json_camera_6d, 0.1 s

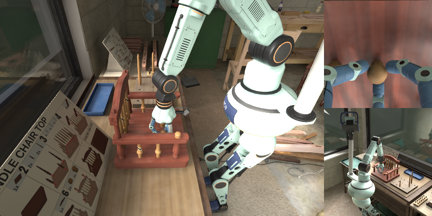R 6 108 786, -2 79 61, -47 53 -70, 28, tips 0 -24 146, 19 11 146, -18 11 146. Base. Camera 633, 1 -79 -61
{"arm": {"position": [0.006, 0.108, 0.786], "rotation": [0.881, 0.299, -0.367, -0.473, 0.528, -0.705], "gripper": 0.028, "thumb": [0.000, -0.024, 0.146], "index": [0.019, 0.011, 0.146], "middle": [-0.018, 0.011, 0.146]}, "base": [0.000, 0.000, 0.000]}

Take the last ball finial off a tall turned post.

{"arm": {"position": [0.006, 0.108, 0.786], "rotation": [0.881, 0.300, -0.367, -0.473, 0.528, -0.705], "gripper": 0.033, "thumb": [0.000, -0.025, 0.146], "index": [0.022, 0.013, 0.146], "middle": [-0.021, 0.013, 0.146]}, "base": [0.000, 0.000, 0.000]}
